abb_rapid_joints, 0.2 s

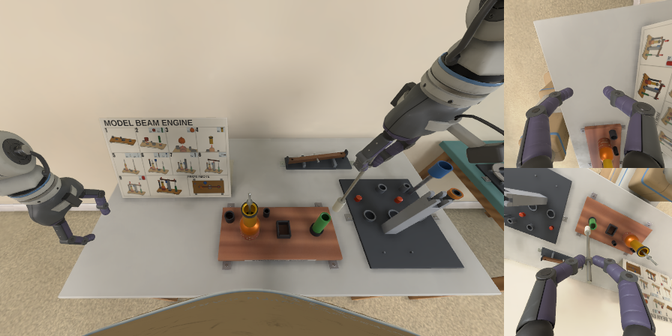R joints 147 33 -111 128 -68 36 73, 310 -215 1127, 12 3 -99, -36 93 -1, 8, tips 0 -12 145, 0 13 146. L joints 123 65 -125 135 -77 6 -27, 268 374 952, 0 0 -100, 100 -8 0, 47, tips 0 32 146, 0 -31 147. Torso joints 523. Base. Head 0 52. Camera 94 1 1386, 62 0 -79, 0 -100 0
T_ROB_R: MoveAbsJ [146.7,33.3,-110.9,128.0,-68.4,36.1,73.3], vmax, fine, tool0;
T_ROB_R: g_MoveTo 8.5;
T_ROB_R: Set_thumb [0.0,-11.6,145.5];
T_ROB_R: Set_index [0.0,13.5,146.3];
T_ROB_L: MoveAbsJ [123.3,65.0,-124.9,135.5,-77.3,5.6,-27.3], vmax, fine, tool0;
T_ROB_L: g_MoveTo 46.6;
T_ROB_L: Set_thumb [0.0,32.0,146.0];
T_ROB_L: Set_index [0.0,-31.2,146.9];
Set_torso [523.0];
Set_base [0.0,0.0,0.0];
Set_head [0.0,51.6];

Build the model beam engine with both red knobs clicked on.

T_ROB_R: MoveAbsJ [144.1,32.4,-109.7,130.0,-66.2,33.8,78.0], vmax, fine, tool0;
T_ROB_R: g_MoveTo 0.0;
T_ROB_R: Set_thumb [0.0,-1.6,141.5];
T_ROB_R: Set_index [0.0,-2.5,139.3];
T_ROB_L: Set_thumb [0.0,32.3,145.9];
T_ROB_L: Set_index [0.0,-31.8,146.9];
Set_head [-0.1,51.6];
